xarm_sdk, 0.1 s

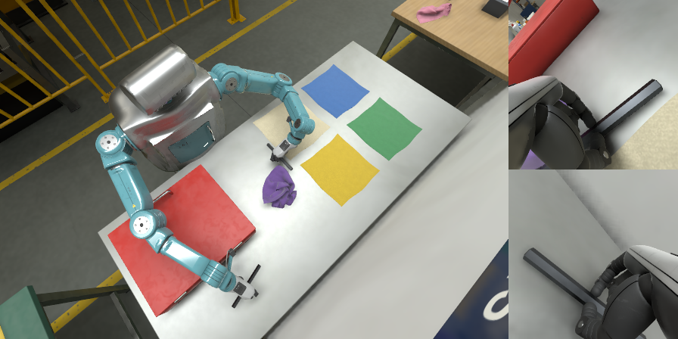R 748 -170 4, 0 0 -100, 96 28 0, 4, tips 18 33 106, 19 59 107, 6 45 63. L 403 290 5, 0 0 -100, 0 100 0, 3, tips 18 -33 106, 19 -58 108, 6 -45 63. Base. Camera 742 -74 1039, -33 21 -92, 62 79 -4
right.set_servo_cartesian([747.8, -170.0, 4.0, -179.9, 0.1, 106.0])
right.set_gripper_position(31)
right.move_thumb(17.7, 33.3, 106.1)
right.move_index(18.6, 58.8, 107.0)
right.move_middle(6.5, 44.8, 63.0)
left.set_servo_cartesian([403.4, 290.4, 5.4, 180.0, 0.1, -180.0])
left.set_gripper_position(28)
left.move_thumb(17.8, -33.2, 106.2)
left.move_index(18.5, -58.2, 107.6)
left.move_middle(6.4, -44.6, 63.0)
base.move(0.0, 0.0, 0.0)

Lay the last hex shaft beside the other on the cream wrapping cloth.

right.set_servo_cartesian([747.7, -170.0, 14.6, -179.9, 0.1, 106.0])
right.set_gripper_position(0)
right.move_thumb(17.9, 37.7, 103.9)
right.move_index(19.4, 54.3, 104.9)
right.move_middle(6.5, 44.9, 62.9)
left.set_servo_cartesian([403.3, 290.4, 14.8, 179.9, 0.1, -180.0])
left.set_gripper_position(0)
left.move_thumb(17.8, -37.2, 104.1)
left.move_index(19.5, -50.2, 104.6)
left.move_middle(6.5, -44.6, 63.0)
